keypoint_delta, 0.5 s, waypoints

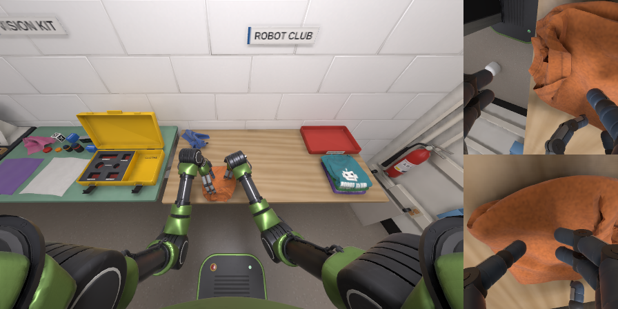R -23 778 468, -25 97 -1, -15 -5 -99, 30, tips 0 -24 146, 12 22 146, -12 23 147. L -102 744 384, 34 88 -33, -5 37 93, 100, tips 0 59 146, 12 -58 147, -12 -58 147. Base. Head 0 52. Camera 856, 0 79 61, 100 0 0

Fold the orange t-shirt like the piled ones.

R499544496492499505491498496t500500499i500501500m500500500 L509544494500500501500501501i500500500m500500500 B500500500 E500500
